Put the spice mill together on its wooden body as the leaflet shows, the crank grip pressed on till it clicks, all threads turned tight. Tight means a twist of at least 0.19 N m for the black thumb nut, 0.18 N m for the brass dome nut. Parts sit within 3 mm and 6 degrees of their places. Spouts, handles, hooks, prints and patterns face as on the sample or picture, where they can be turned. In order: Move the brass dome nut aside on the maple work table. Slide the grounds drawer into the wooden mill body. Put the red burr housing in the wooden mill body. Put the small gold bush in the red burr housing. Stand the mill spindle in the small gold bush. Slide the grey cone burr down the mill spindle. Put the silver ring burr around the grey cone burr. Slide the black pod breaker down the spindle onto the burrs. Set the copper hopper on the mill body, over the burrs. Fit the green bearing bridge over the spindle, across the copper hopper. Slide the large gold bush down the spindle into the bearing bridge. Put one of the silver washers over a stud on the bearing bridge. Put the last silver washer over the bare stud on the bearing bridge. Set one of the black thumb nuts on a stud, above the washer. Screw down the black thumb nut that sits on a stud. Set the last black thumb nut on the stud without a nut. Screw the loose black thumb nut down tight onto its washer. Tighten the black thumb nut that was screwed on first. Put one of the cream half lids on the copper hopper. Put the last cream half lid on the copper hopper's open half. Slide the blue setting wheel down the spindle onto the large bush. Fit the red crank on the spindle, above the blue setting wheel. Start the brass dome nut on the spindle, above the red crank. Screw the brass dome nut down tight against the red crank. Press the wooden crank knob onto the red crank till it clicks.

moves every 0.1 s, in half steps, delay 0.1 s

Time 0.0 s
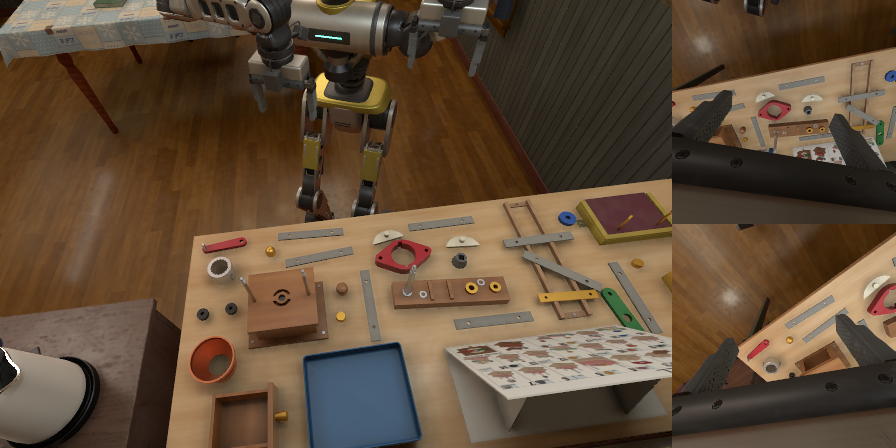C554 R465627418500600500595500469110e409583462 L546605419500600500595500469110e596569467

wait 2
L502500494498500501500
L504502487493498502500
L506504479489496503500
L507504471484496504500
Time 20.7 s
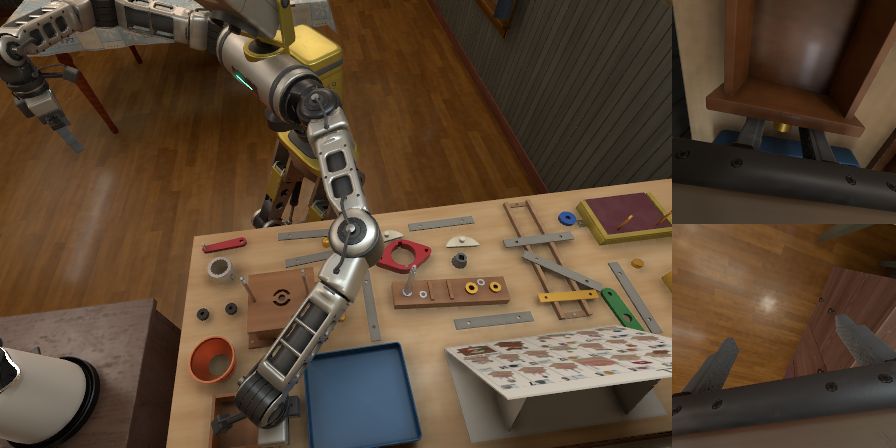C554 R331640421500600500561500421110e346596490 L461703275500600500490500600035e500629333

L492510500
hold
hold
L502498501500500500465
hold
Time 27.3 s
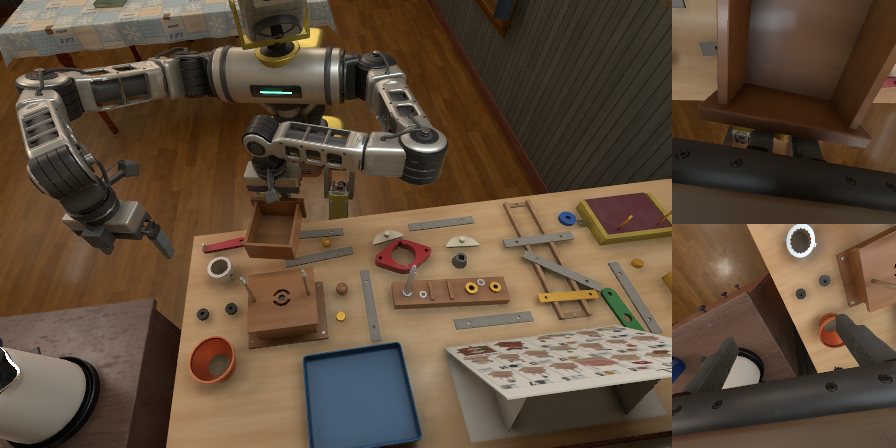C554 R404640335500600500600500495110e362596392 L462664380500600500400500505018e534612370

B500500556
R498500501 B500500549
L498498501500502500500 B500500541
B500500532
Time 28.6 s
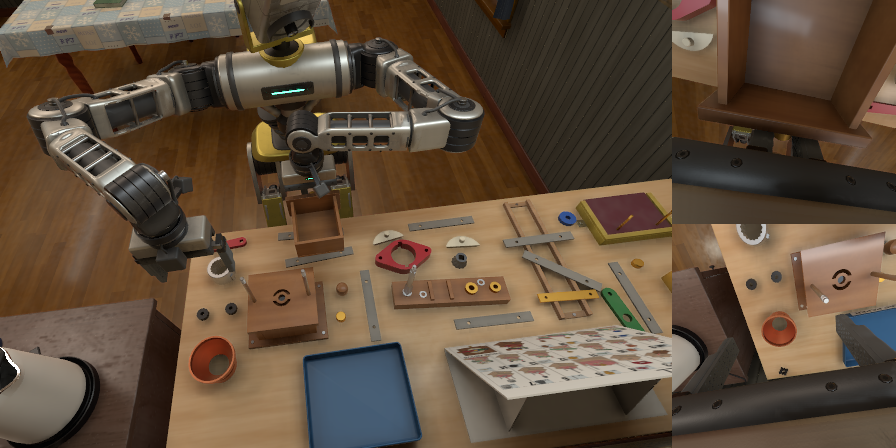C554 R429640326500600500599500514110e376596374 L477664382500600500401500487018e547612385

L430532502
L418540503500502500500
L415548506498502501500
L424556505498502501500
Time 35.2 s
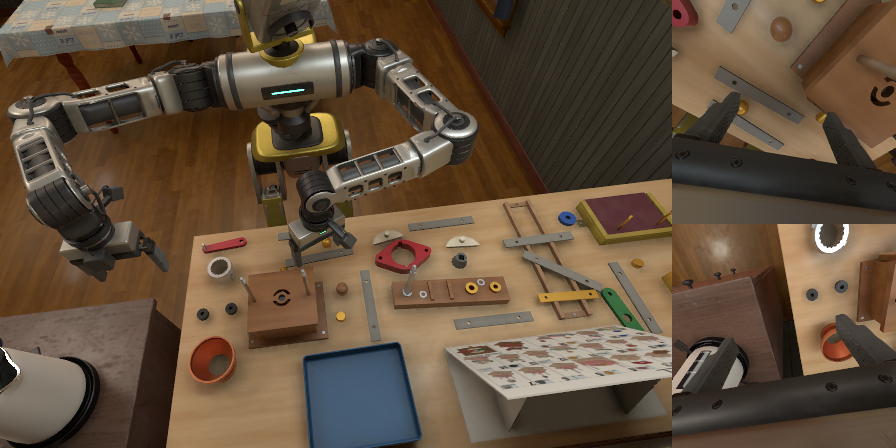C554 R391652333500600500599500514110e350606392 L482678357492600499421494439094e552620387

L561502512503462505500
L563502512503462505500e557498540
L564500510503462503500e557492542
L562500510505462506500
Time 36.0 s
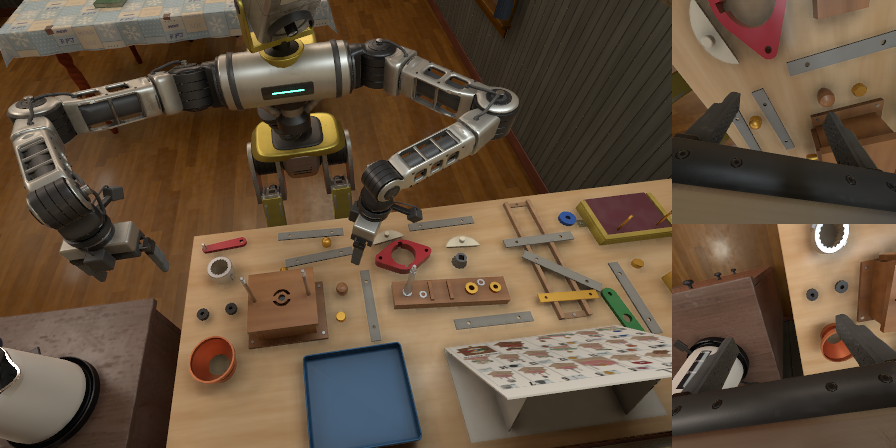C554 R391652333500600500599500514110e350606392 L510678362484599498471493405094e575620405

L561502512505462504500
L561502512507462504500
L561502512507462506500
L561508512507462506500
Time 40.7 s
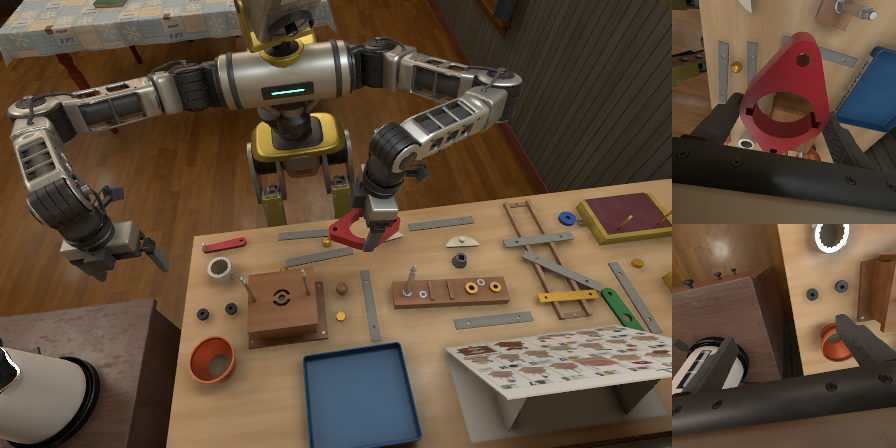C554 R391652333500600500599500514110e350606392 L496647350480598498513500401088e563606395

L403474453
L402476452500502500500
L401476454
L403476455498502501500
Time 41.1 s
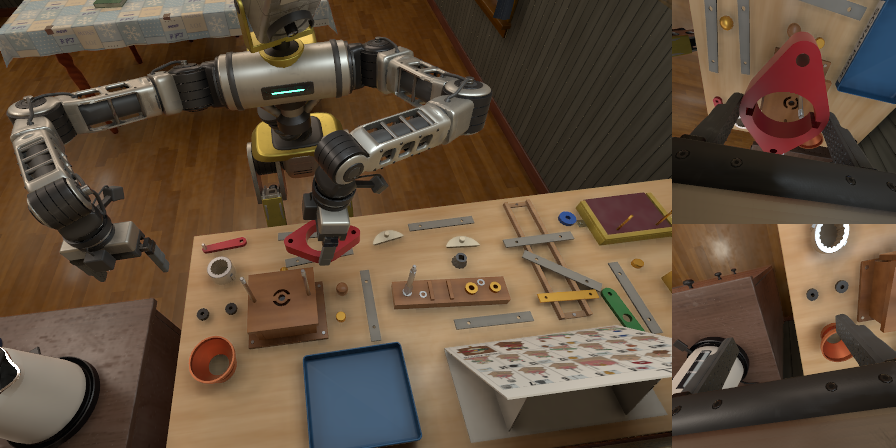C554 R391652333500600500599500514110e350606392 L478643341480598498512501401088e542603385

L407482456498502501500
L423504463
L446526472
L475536484
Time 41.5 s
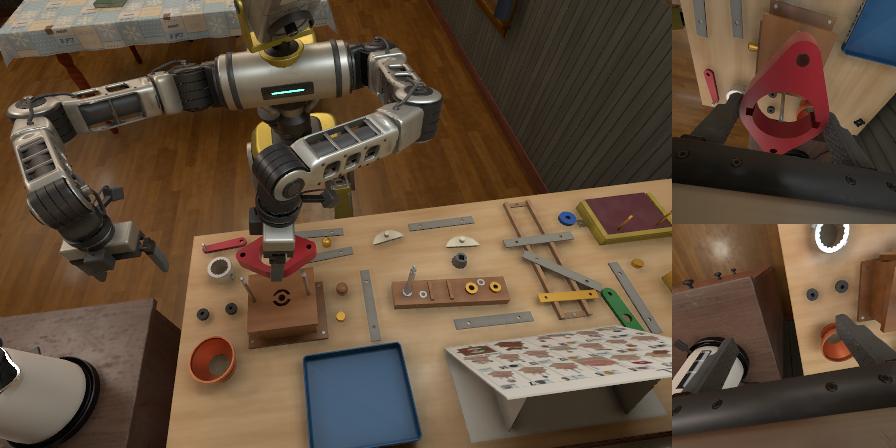C554 R391652333500600500599500514110e350606392 L460642333479598498511500401088e523603381

L495534494
L502526499
L502516499
hold
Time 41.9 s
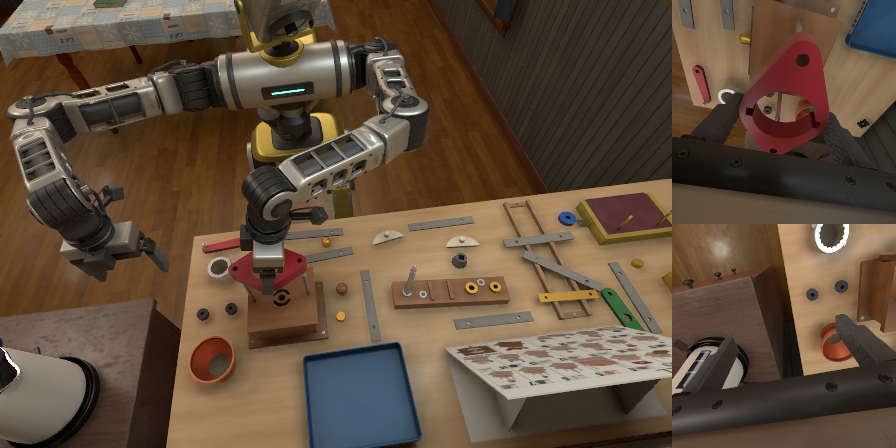C554 R391652333500600500599500514110e350606392 L458649331479598498511500401088e523606380

hold
L501496502
hold
hold
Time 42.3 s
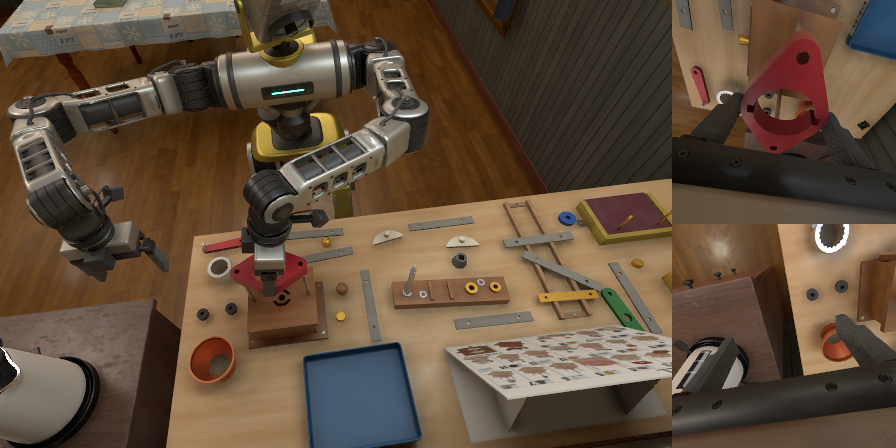C554 R391652333500600500599500514110e350606392 L458650331479598498511500401088e523606380

L500494500
hold
hold
hold
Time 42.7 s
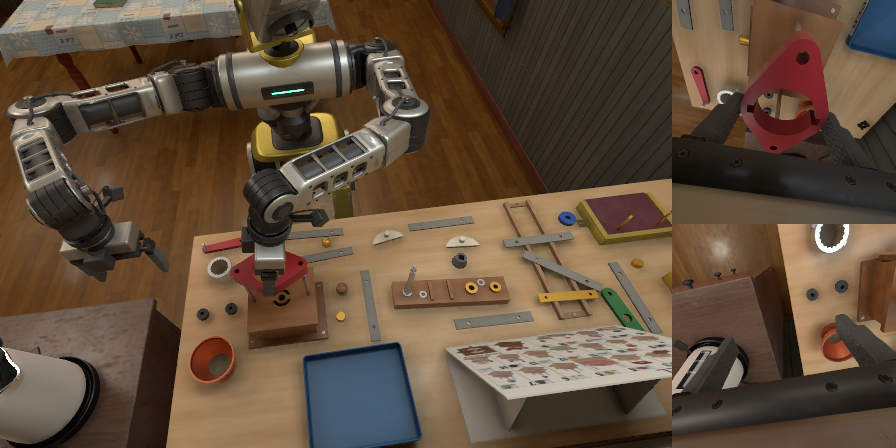C554 R391652333500600500599500514110e350606392 L458650331479598498511500401088e523606380

L501502502
L501508502
L502514501
L500520500
L500536500
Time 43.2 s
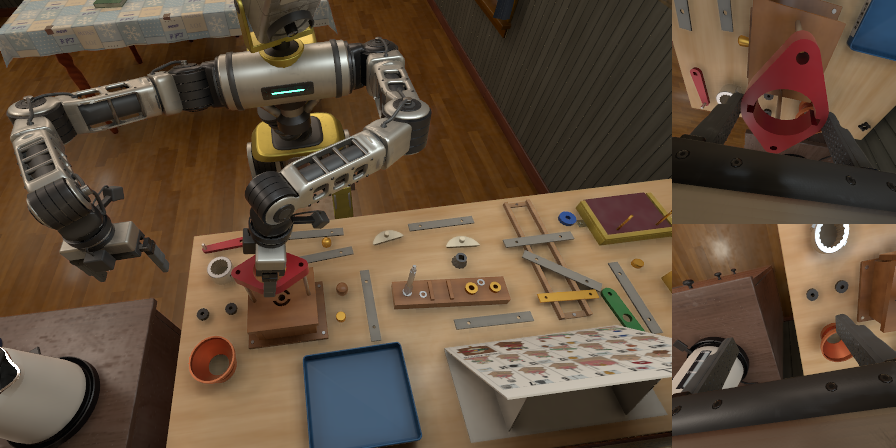C554 R391652333500600500599500514110e350606392 L458652332479598498511500401088e524608380

L502552501
L502560501
L500560500
L500560500
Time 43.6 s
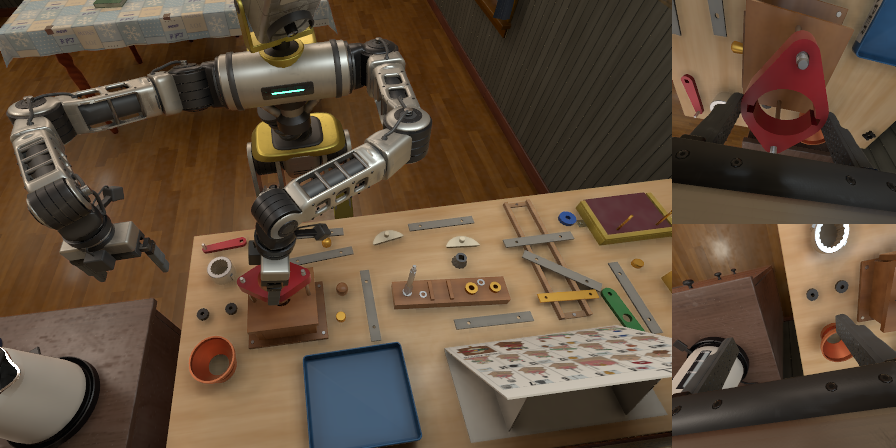C554 R391652333500600500599500514110e350606392 L458666331479598498511500401088e525614379

L499558502
L501548502
L502536501
L500524500
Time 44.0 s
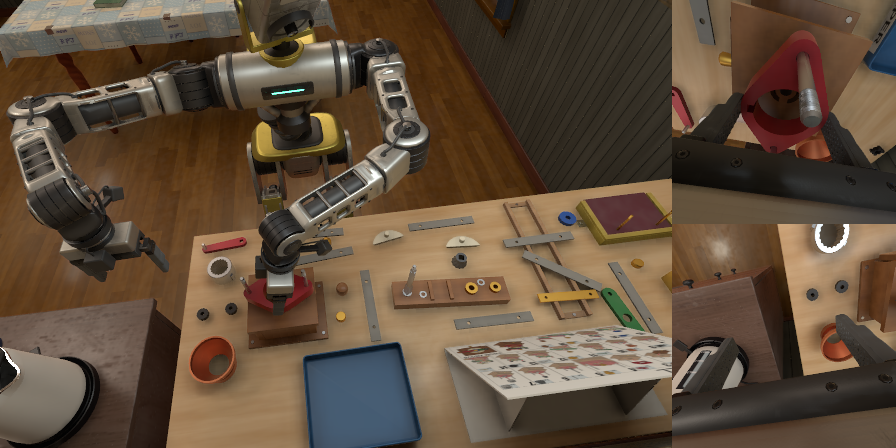C554 R391652333500600500599500514110e350606392 L458676332479598498511500401088e525620379

L500516500
L500508500
hold
hold
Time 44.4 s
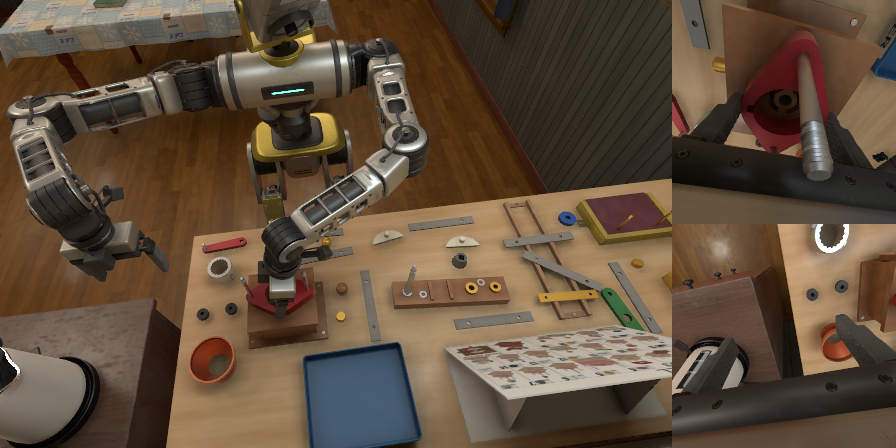C554 R391652333500600500599500514110e350606392 L458679332479598498511500401088e525621379

L500504500500500500513
hold
hold
hold
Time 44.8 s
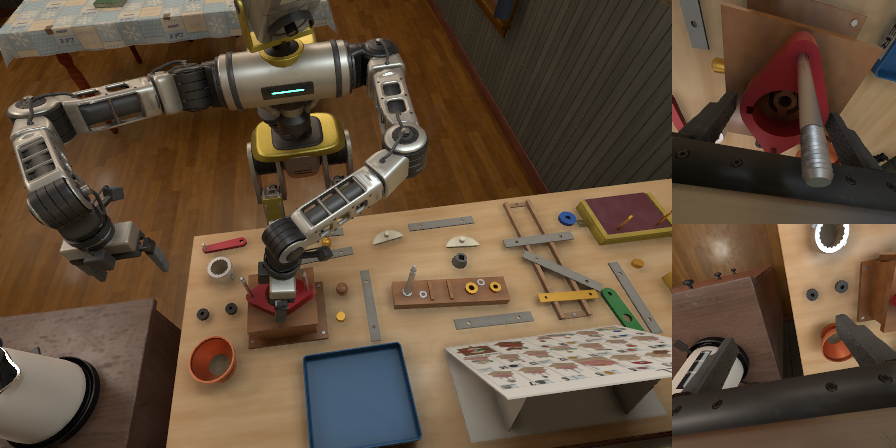C554 R391652333500600500599500514110e350606392 L458680332479598498511500401101e525621379

L500494500
L500472500
L502442501
L504414501
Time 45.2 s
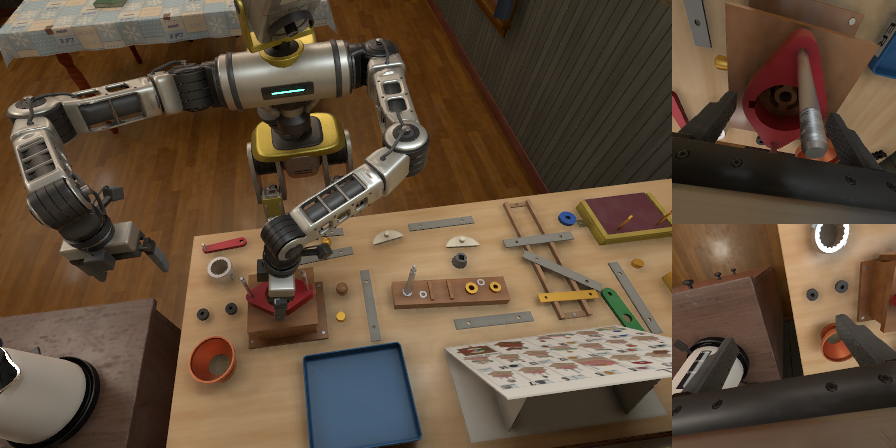C554 R391652333500600500599500514110e350606392 L458674332479598498511500401101e525618379

L510398501
L529396502501500498500
L551406503501500496500
L577432506501500496500
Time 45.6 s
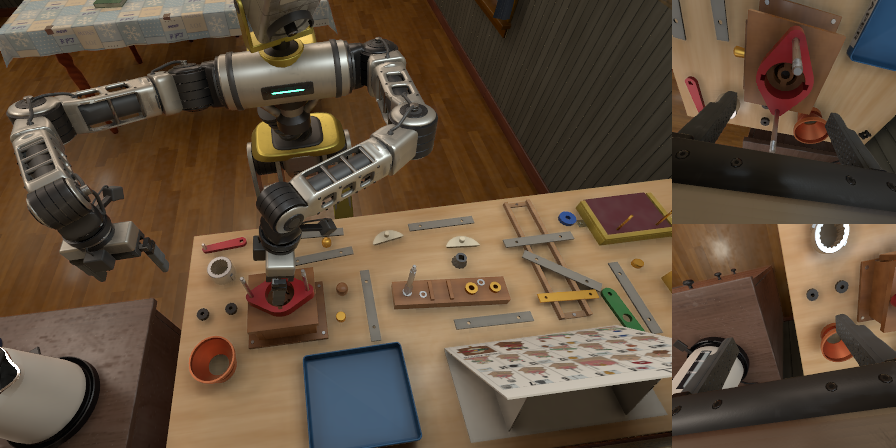C554 R391652333500600500599500514110e350606392 L464653332480598498511500401101e529607380

L598462508501500496500
L610490508502500494500
L612508508502500494460
L612520508502500494460
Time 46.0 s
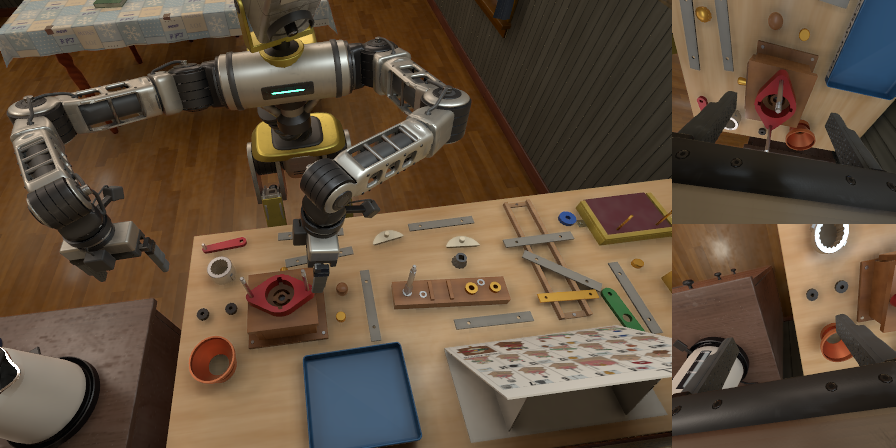C554 R391652333500600500599500514110e350606392 L486648334484599498511500401089e545605385

L612528508502500494460
L610530508500500494480
L610530508500500494500
L610528508502500494500
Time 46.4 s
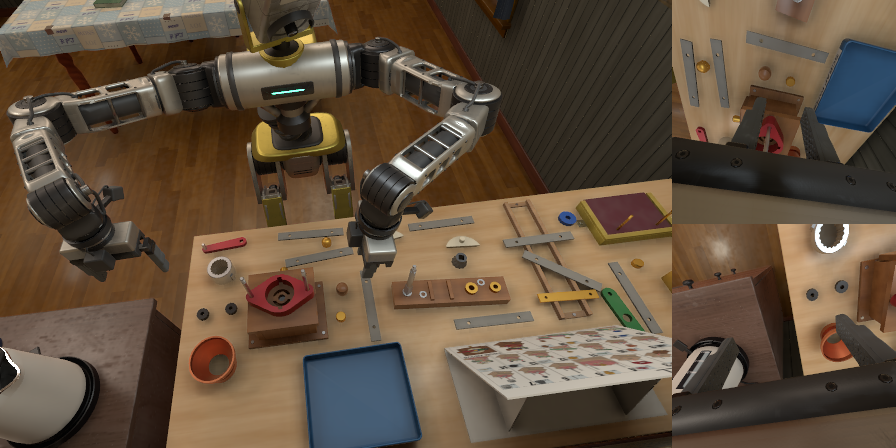C554 R391652333500600500599500514110e350606392 L510654335488599498511499401041e561609393

L610530508502500494500
L610530508502500494500
L610530509502500494500
L610528508500500494500
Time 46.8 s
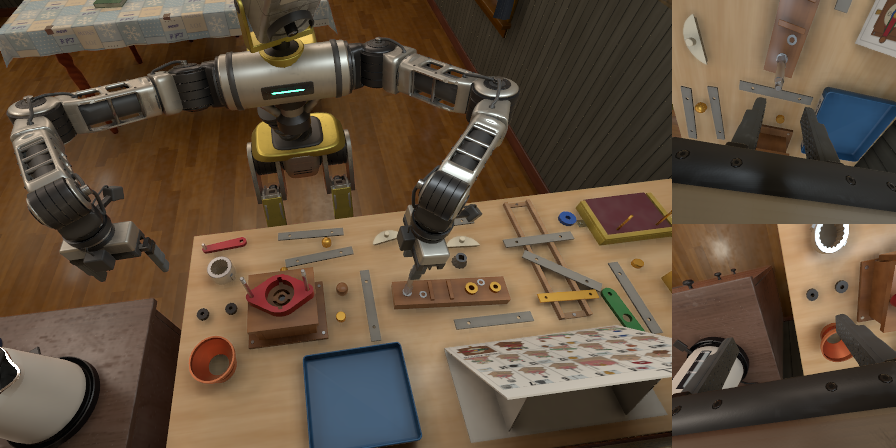C554 R391652333500600500599500514110e350606392 L536661337492600499511500401041e571612401

L610530508500500494500
L610530508500500494500
L608530507502500494500
L610528508502500494500e519506527
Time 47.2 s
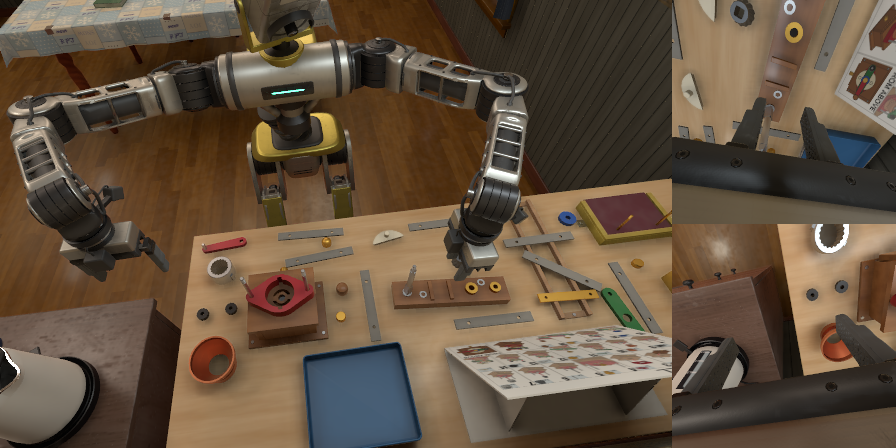C554 R391652333500600500599500514110e350606392 L557667339495600499511500401041e577615409

L608530507500500494500e516502523
L604534508500500494500e513512519
L594542507e507518511
L562552504501500496500
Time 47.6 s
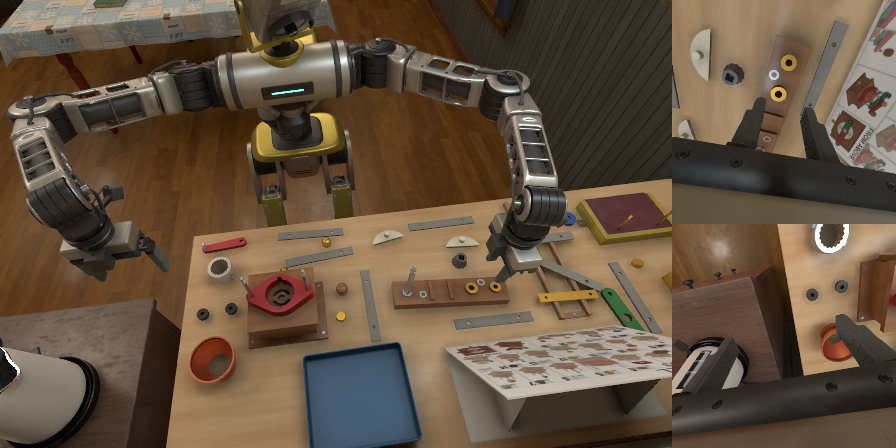C554 R391652333500600500599500514110e350606392 L581676341499600500511500401041e580618412

L527558502
L506546500
L502532501
L500516500
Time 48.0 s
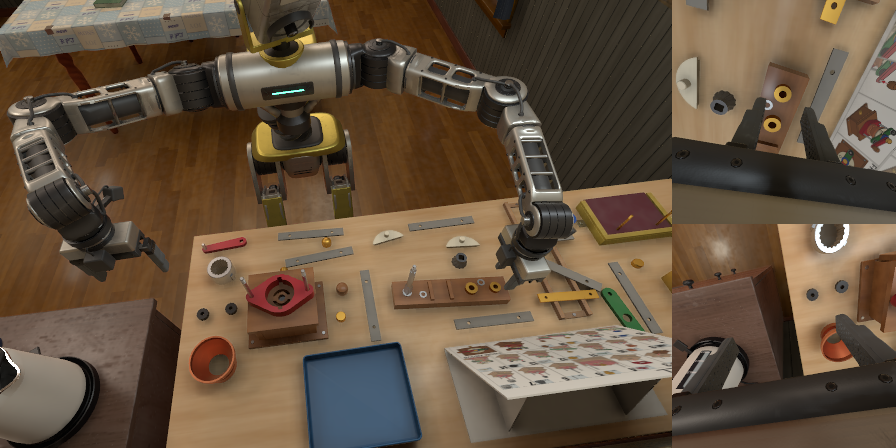C554 R391652333500600500599500514110e350606392 L583684341500600501511501401041e580621412

hold
hold
hold
L496520501
L493542502
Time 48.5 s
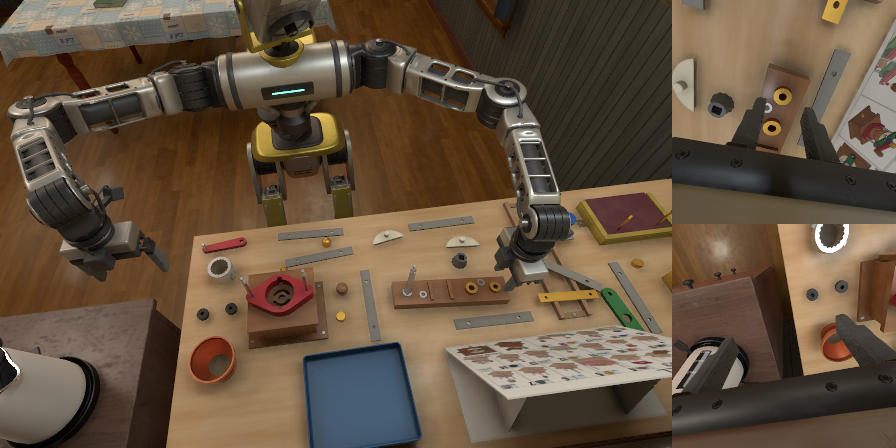C554 R391652333500600500599500514110e350606392 L582686341500600500511500401041e580622412

L495552503
L500546500498500499500
L500534500
L500522500
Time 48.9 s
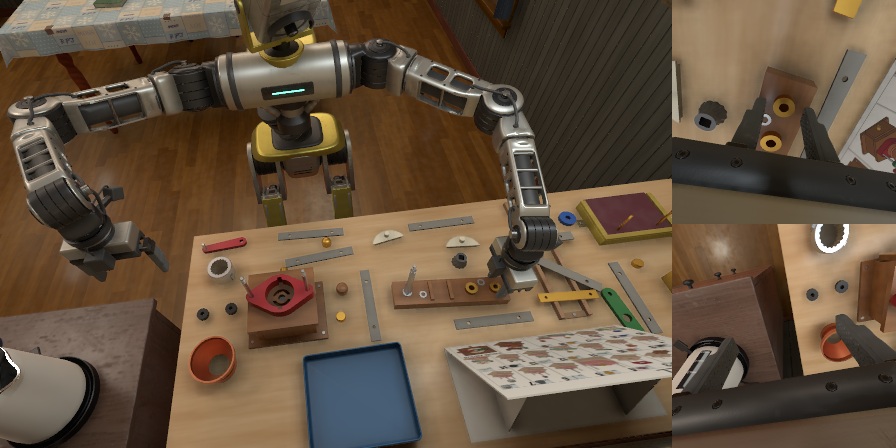C554 R391652333500600500599500514110e350606392 L582696341500600500511500401041e579626412

L500510500
hold
L500500500
L500500500500500500460
hold
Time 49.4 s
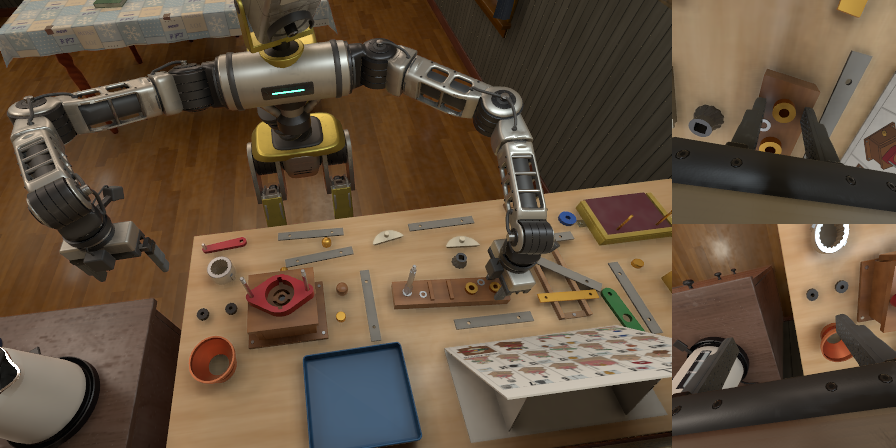C554 R391652333500600500599500514110e350606392 L582697341500600500511500401041e579627411

hold
hold
hold
hold
L500484500
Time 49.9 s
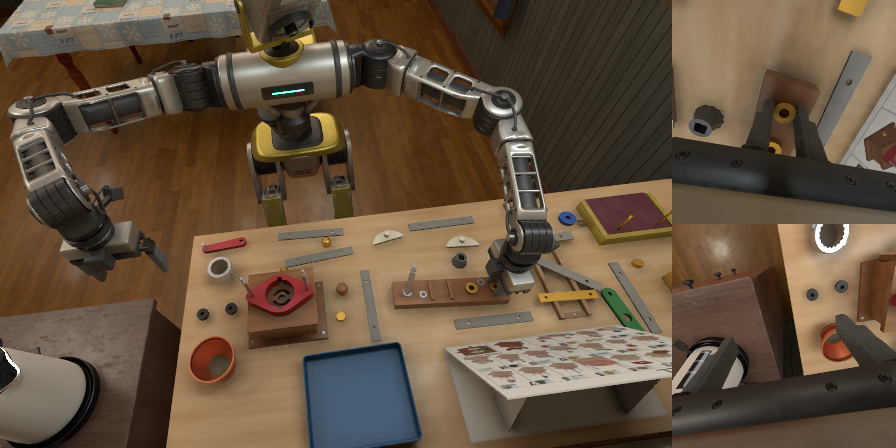C554 R391652333500600500599500514110e350606392 L582697341500600500511500401024e579627411

L500466500
L500448500
L500436500
L496416499
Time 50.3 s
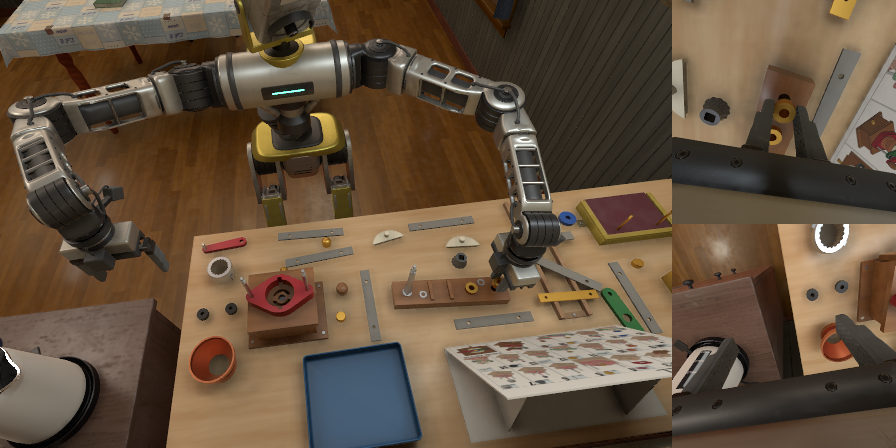C554 R391652333500600500599500514110e350606392 L582685341500600500511500401024e580623413

L490402499
L465404498
L438416496502502501500
L417436492
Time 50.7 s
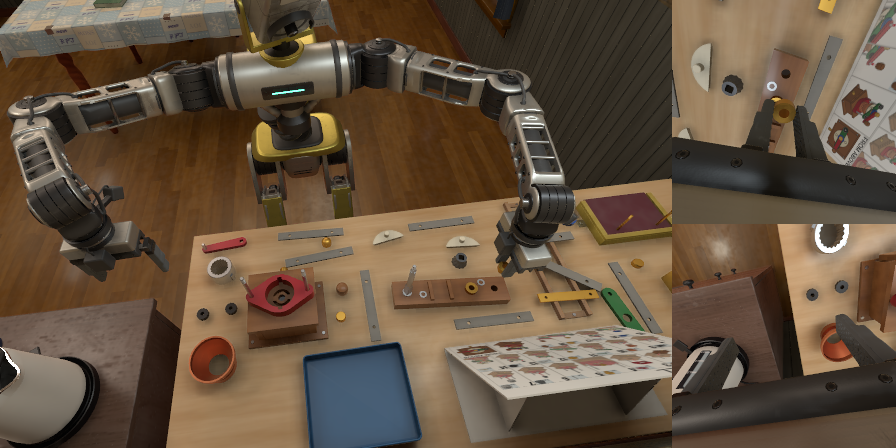C554 R391652333500600500599500514110e350606392 L575668341500600500510500401024e580616413

L404452493500502500500e483472478
L396466492500502500500
L392472493
L392478491499504502500
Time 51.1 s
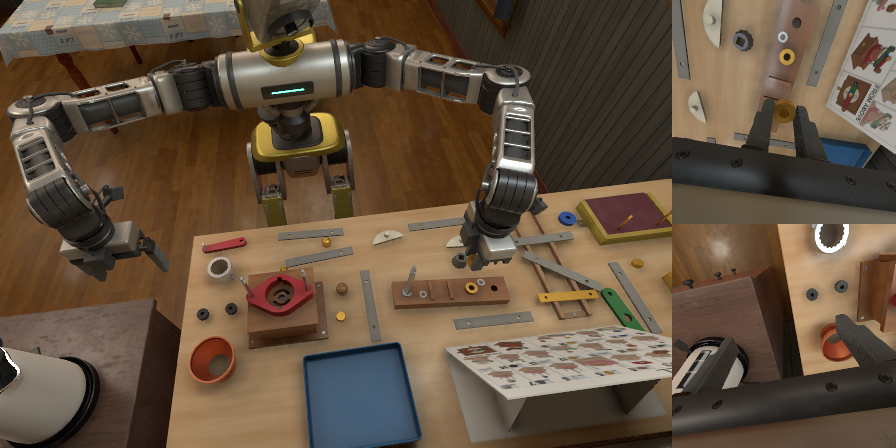C554 R391652333500600500599500514110e350606392 L553660339501600500509500400024e576611407

L392478491
L392478491500502500500
L392478491500502500500
L392478491500504500500
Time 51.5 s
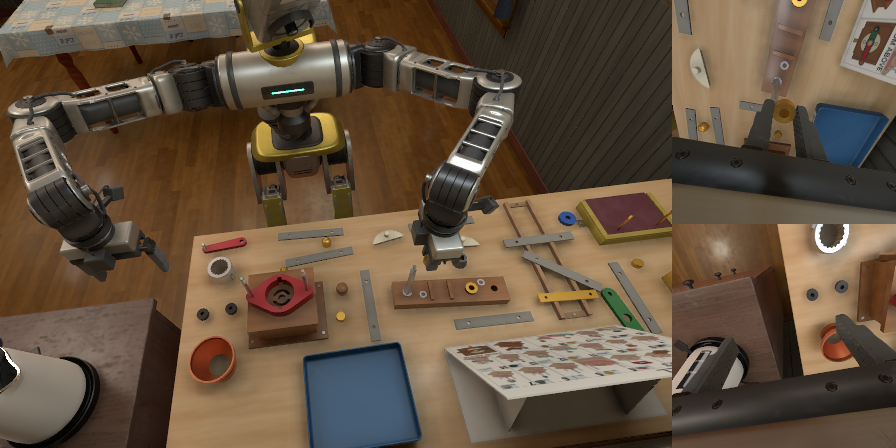C554 R391652333500600500599500514110e350606392 L530655337501600499507499400024e567608399

L392478493
L392478493500502500500
L392478491499502502500
L392478491499504502500
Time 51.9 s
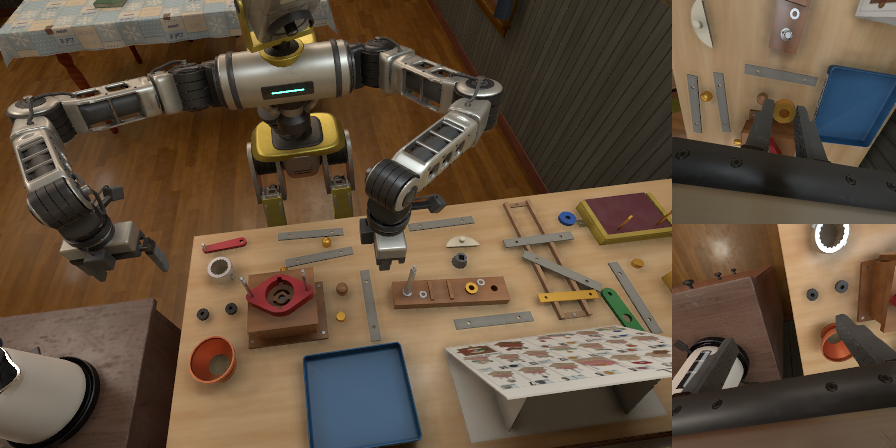C554 R391652333500600500599500514110e350606392 L507650335500600500505500400024e554605390

L392478491
L392480491500502500500
L392482491500502500500
L392490493500504500500
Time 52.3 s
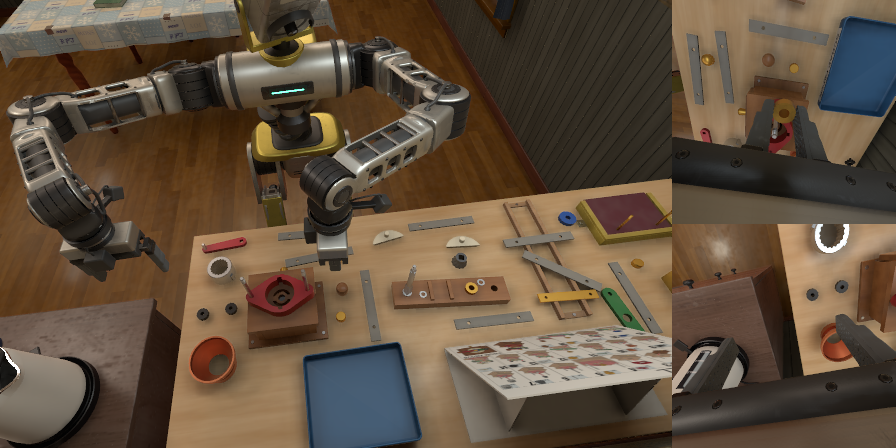C554 R391652333500600500599500514110e350606392 L484646333500600500503500400024e535603383

L392500493
L398520491
L409544492498502501500
L439574495
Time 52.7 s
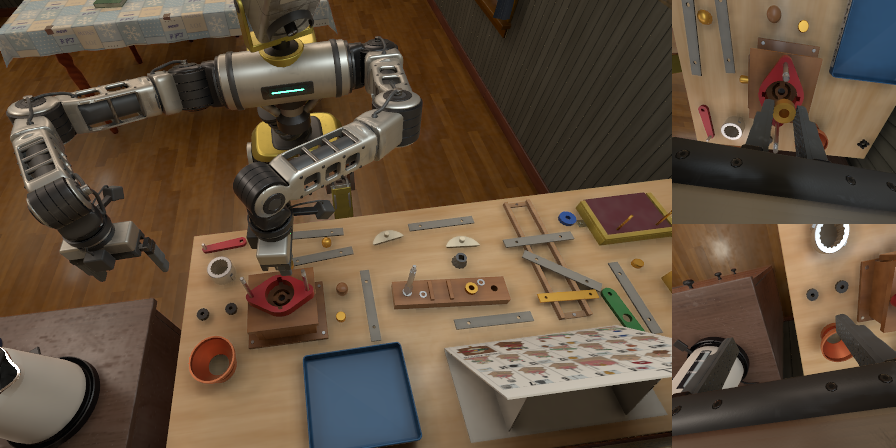C554 R391652333500600500599500514110e350606392 L462650332500600500501500400024e515604380

L471596498500502500500
L492598498
L498584499
L500562500
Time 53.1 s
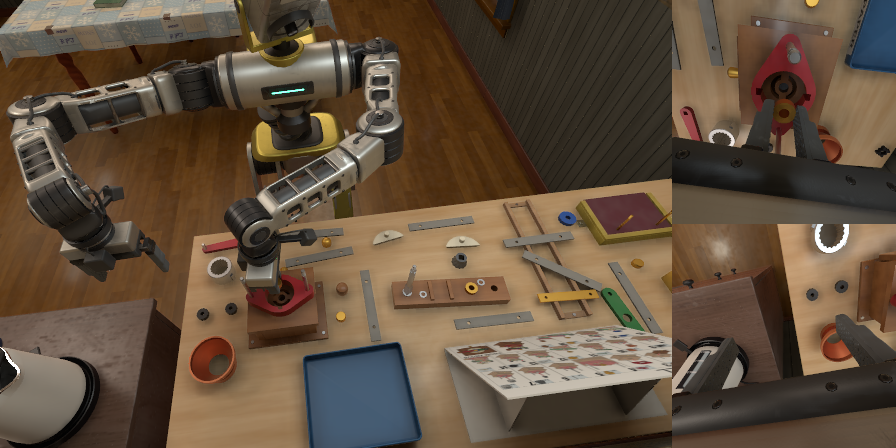C554 R391652333500600500599500514110e350606392 L458669332500600500500500400024e513614379

L502544501
L502528501
L500516500
L500508500
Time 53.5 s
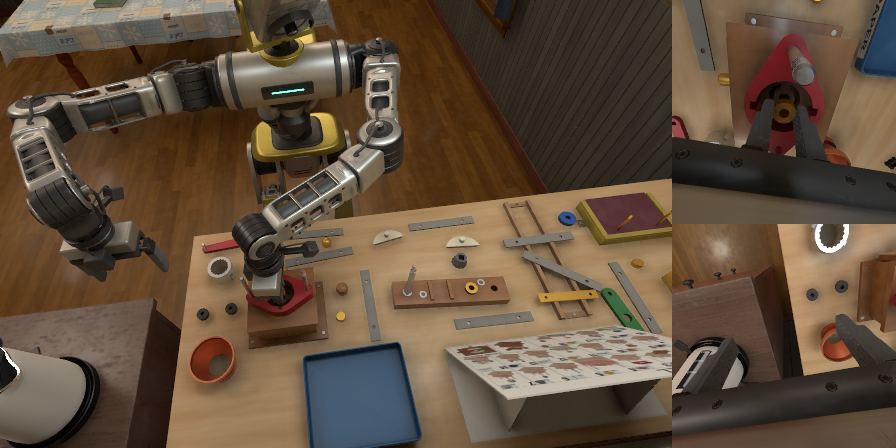C554 R391652333500600500599500514110e350606392 L459676332500600500500500400024e513618379

hold
hold
hold
L502504501
L502508501
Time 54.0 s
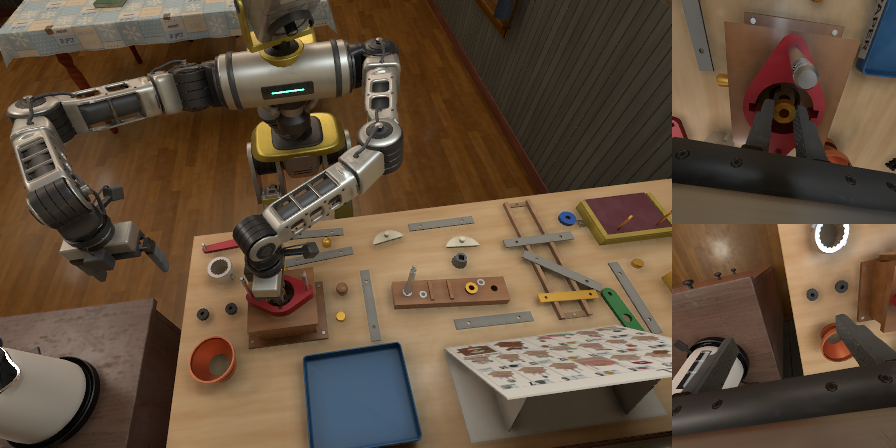C554 R391652333500600500599500514110e350606392 L459677332500600500500500400024e513618379

L502514501
L500516500
hold
hold
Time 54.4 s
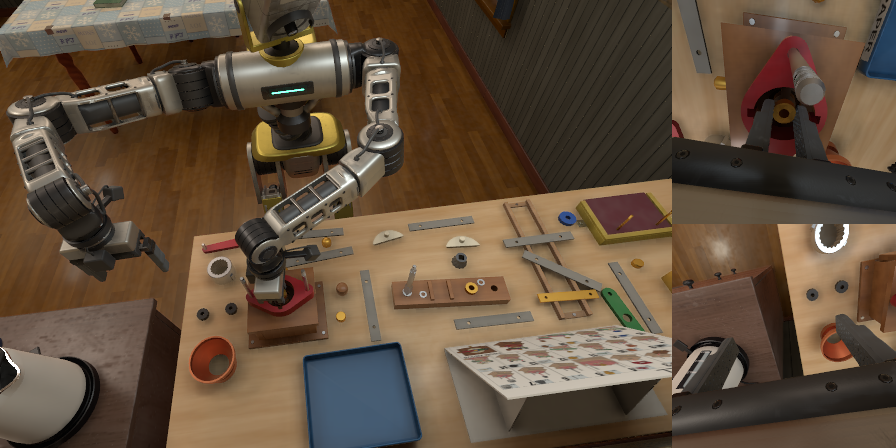C554 R391652333500600500599500514110e350606392 L459679332500600500500500400024e513619379

hold
L499504498
hold
L497504497
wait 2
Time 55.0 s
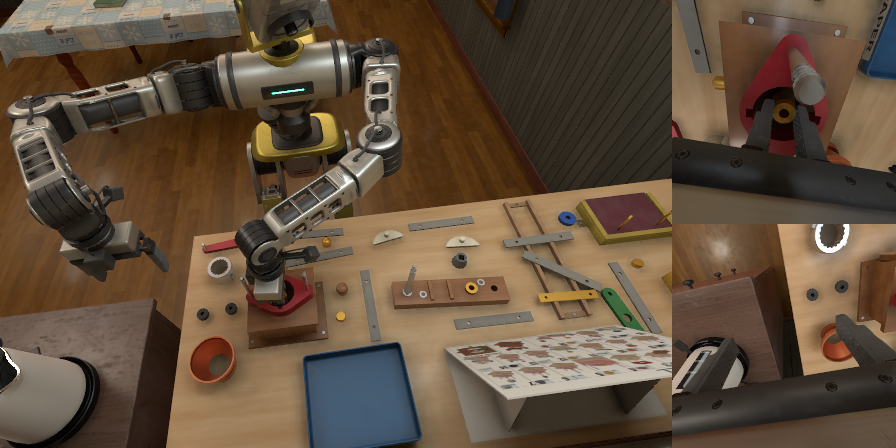C554 R391652333500600500599500514110e350606392 L458680332501600500500500400024e512620379

L499498498498500501500
L500498500
L502498501
hold
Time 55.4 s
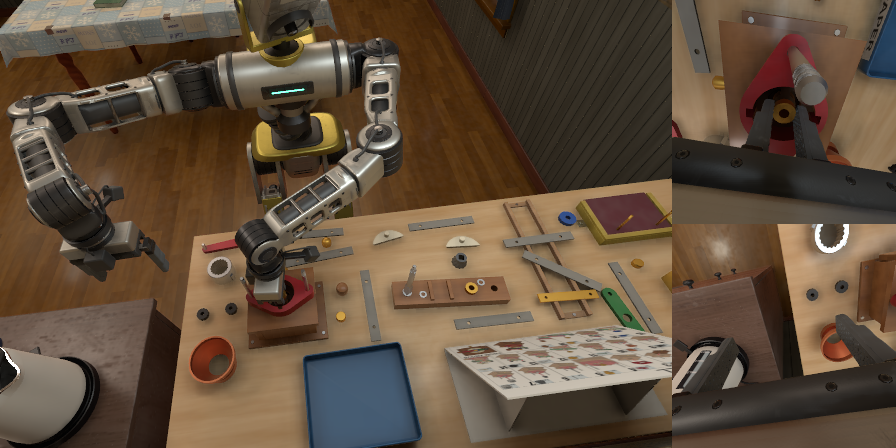C554 R391652333500600500599500514110e350606392 L459680332500600499500499400024e514619379

hold
L500504500
L500510500
L500512500
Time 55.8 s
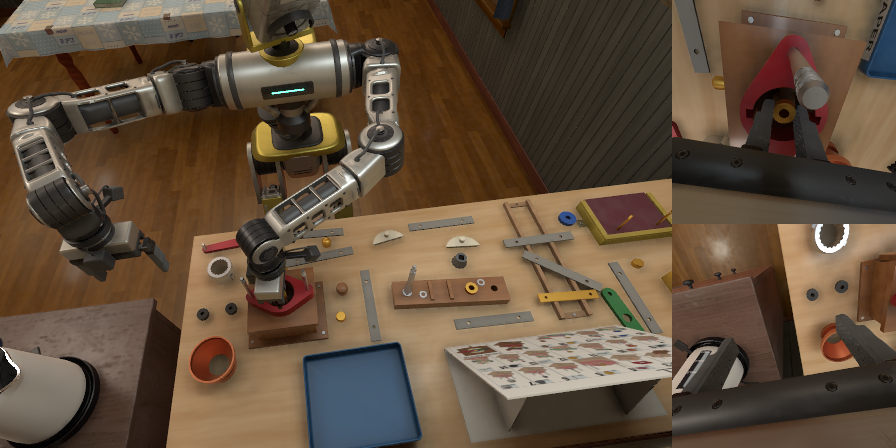C554 R391652333500600500599500514110e350606392 L459680332500600499500499400024e514620379

L500510500
L502506501
hold
hold
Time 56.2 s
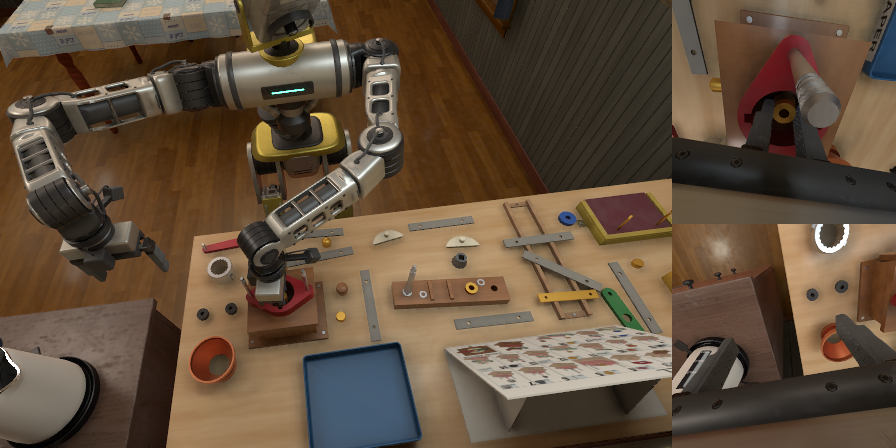C554 R391652333500600500599500514110e350606392 L459682332500600499500499400024e514621379

L500506500
L500510500
L500512500
L500518500
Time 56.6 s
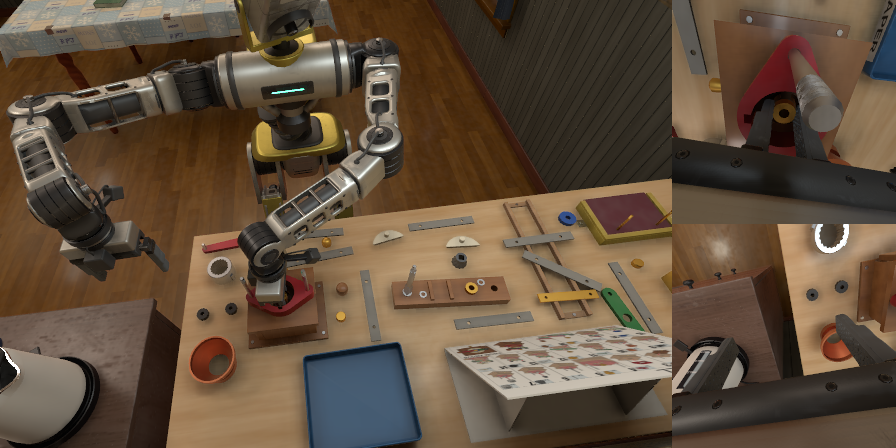C554 R391652334500600500599500514110e350606392 L459682332500600499500499400024e513621379

L500522500
L500526500
hold
L500528500
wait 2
L500514500
L500502500502500499510
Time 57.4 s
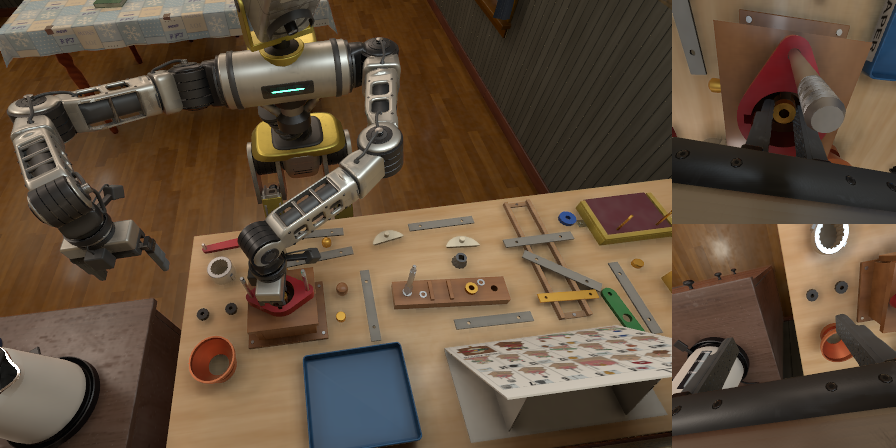C554 R391652334500600500599500514110e350606392 L459682332500600499500499400024e513621379

L500500500502500499508
L500492500
L500470500
L500444500
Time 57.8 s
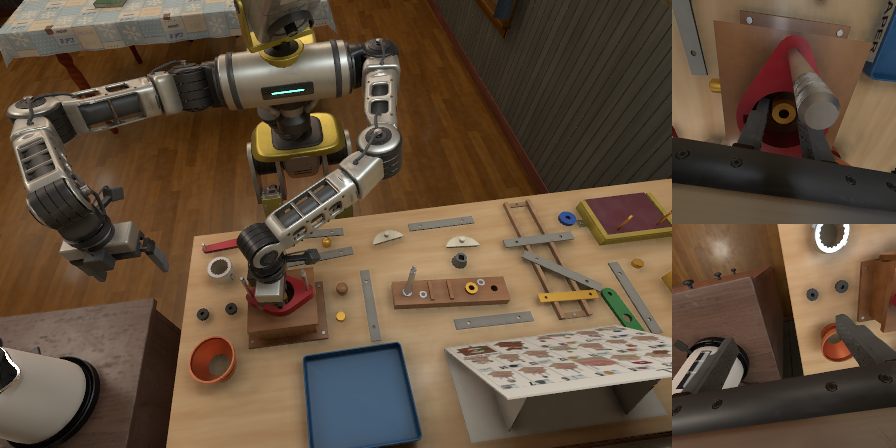C554 R391652333500600500599500514110e350606392 L459680332500600500500500400034e513620379

L502418501499498502500
L510402501
L526398504497494503500
L544406505496490507500
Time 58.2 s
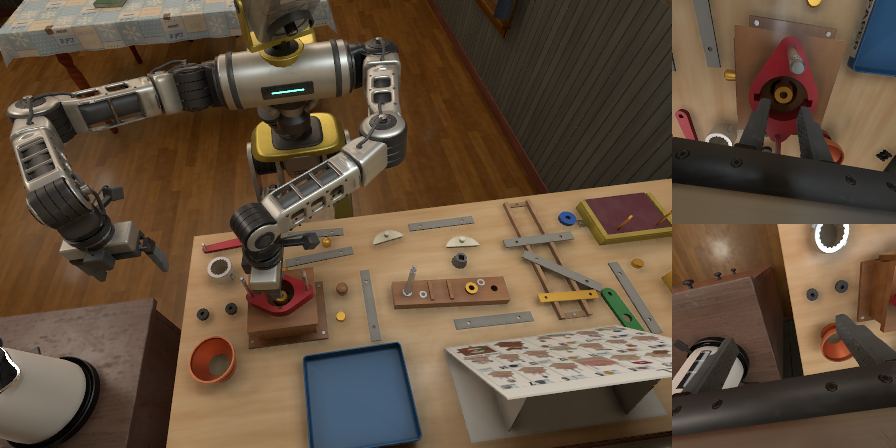C554 R391652333500600500599500514110e350606392 L460663332499600499501499400032e517610379

L569426506495486511500
L585444508494482513500
L595464511495480515500e614484530
L599478510495480517497
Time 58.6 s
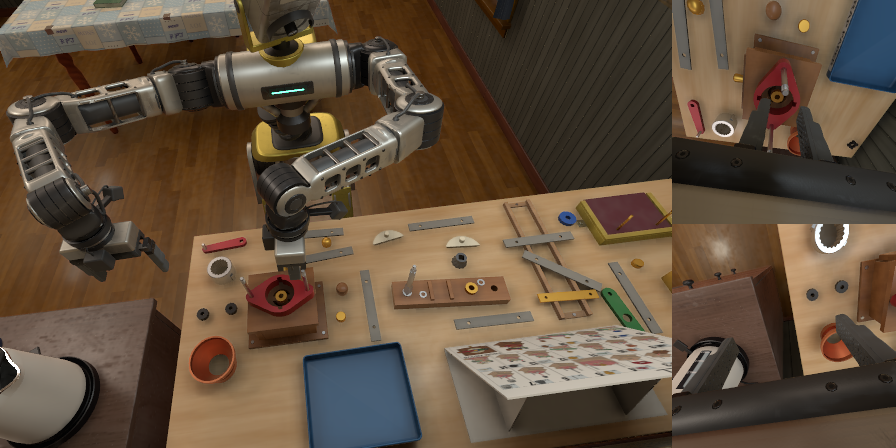C554 R391652333500600500599500514110e350606392 L478648334490599493515495401032e538604383

L603492512495478517500
L603498512495478517500
L603502512497480518500
L603502510496480520500
